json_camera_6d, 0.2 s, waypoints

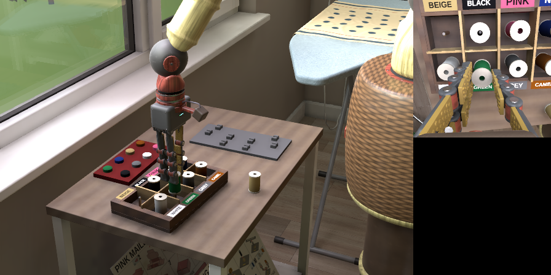R -76 78 1430, 2 90 45, 52 -39 76, 27. Camera 1541, -1 -90 -44
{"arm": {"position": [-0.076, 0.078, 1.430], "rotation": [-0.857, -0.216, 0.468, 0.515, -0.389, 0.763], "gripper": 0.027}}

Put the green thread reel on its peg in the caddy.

{"arm": {"position": [-0.076, 0.090, 1.437], "rotation": [-0.857, -0.219, 0.467, 0.515, -0.388, 0.764], "gripper": 0.020}}
